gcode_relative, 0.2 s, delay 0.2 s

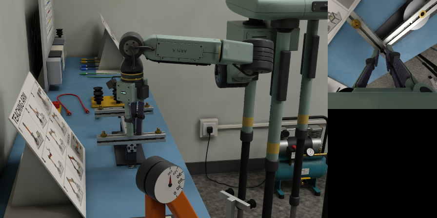R 622 331 964, 0 0 -100, -65 -76 0, 18. Base. Camera 740 1611 1452, -15 -94 -32, -99 16 1

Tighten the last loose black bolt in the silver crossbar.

G91 G1 X0.4 Y-2.0 Z0.5 A0.0 B0.2 C25.0 S17.8
